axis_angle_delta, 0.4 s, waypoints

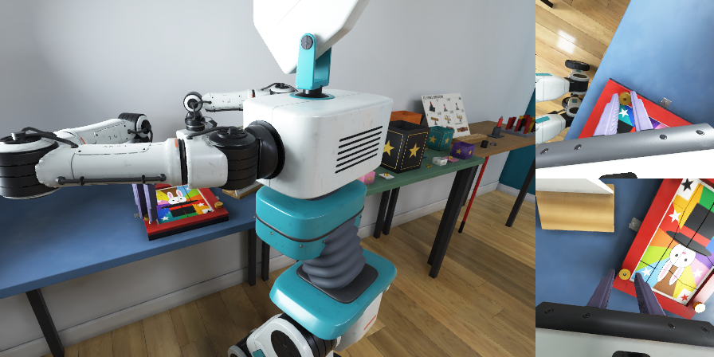R 547 25 888, 0 0 -100, -4 100 0, 41. L 396 283 876, 0 0 -100, 92 39 0, 23. Base. Camera -342 532 1323, 65 -63 -42, -69 -72 3

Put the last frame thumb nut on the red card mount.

right position: 0.0 0.1 0.0; rotation: 0.64 0.02 -0.76 0.2
left position: 0.0 0.0 -0.9; gripper: 1.8
